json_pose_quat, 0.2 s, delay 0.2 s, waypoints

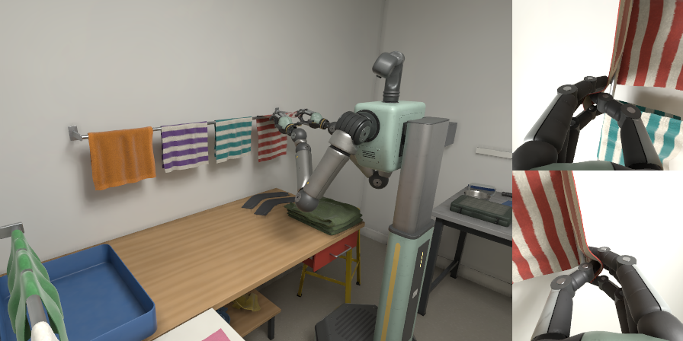R 626 -81 1328, 94 20 27, -26 -6 96, 0, tips 0 -5 145, 23 -9 142, 0 8 149, -23 -12 139. L 624 121 1326, 94 -20 27, 27 -6 -96, 0, tips 0 -3 141, 23 7 142, 0 -13 151, -23 11 139. Base. Camera -581 1300 1550, 72 -63 -30, -65 -76 1
{"right": {"position": [0.626, -0.081, 1.328], "rotation": [0.500, 0.383, 0.469, 0.619], "gripper": 0.000, "thumb": [0.000, -0.005, 0.145], "index": [0.023, -0.009, 0.142], "middle": [0.000, 0.008, 0.149], "ring": [-0.023, -0.012, 0.139]}, "left": {"position": [0.624, 0.121, 1.326], "rotation": [0.501, -0.378, 0.469, -0.621], "gripper": 0.000, "thumb": [0.000, -0.003, 0.141], "index": [0.023, 0.007, 0.142], "middle": [0.000, -0.013, 0.151], "ring": [-0.023, 0.011, 0.139]}, "base": [0.000, 0.000, 0.000]}

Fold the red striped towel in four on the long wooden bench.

{"right": {"position": [0.627, -0.081, 1.366], "rotation": [0.497, 0.387, 0.476, 0.613], "thumb": [0.000, 0.022, 0.127], "index": [0.023, -0.015, 0.139], "middle": [0.000, -0.015, 0.138], "ring": [-0.023, -0.013, 0.139]}, "left": {"position": [0.624, 0.121, 1.364], "rotation": [0.498, -0.383, 0.476, -0.616], "gripper": 0.001, "thumb": [0.000, -0.021, 0.127], "index": [0.023, 0.013, 0.139], "middle": [0.000, 0.015, 0.138], "ring": [-0.023, 0.012, 0.139]}}
